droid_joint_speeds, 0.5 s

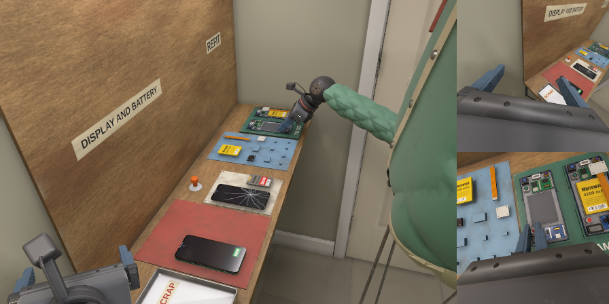R joints -17 17 36 104 46 -66 144, 519 -665 22, 64 5 -77, 8 -100 0, 9. L joints -17 9 13 140 56 -68 136, 534 235 283, 71 -59 -38, -67 -73 -13, 110. Torso joints 931. Base. Camera 192 428 665, 38 -75 -55, -91 -42 -6

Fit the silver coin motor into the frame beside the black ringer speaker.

[-0.01, 0.01, -0.01, 0.00, 0.00, 0.03, 0.00, 0.78, 0.00, 0.00, 0.00, 0.00, 0.00, 0.00, 0.00, 0.00, 0.000, 0.000, 0.000, 0.000]
